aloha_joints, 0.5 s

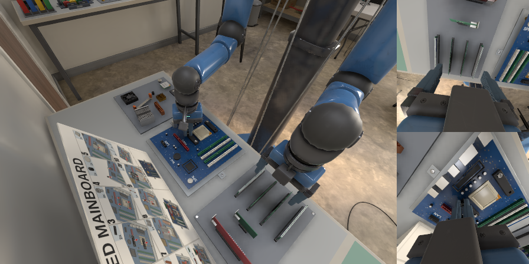R joints -22 5 91 0 -96 145, 439 -67 38, 0 0 -100, -84 54 0, 8. L joints 8 -3 116 0 -113 -8, 399 262 126, 0 0 -100, 0 -100 0, 94. Torso joints 786. Base. Camera 675 271 556, -40 -47 -78, -78 62 3
[0.143, -0.060, 2.030, 0.000, -1.971, -0.143, 1.00, -0.392, 0.086, 1.585, 0.001, -1.670, 2.529, 0.08, 0.786, 0.000, 0.000, 0.000]

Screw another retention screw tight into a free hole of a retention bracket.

[0.143, -0.060, 2.030, 0.000, -1.971, -0.143, 1.00, -0.392, 0.085, 1.587, 0.001, -1.671, 2.919, 0.24, 0.786, 0.000, 0.000, 0.000]
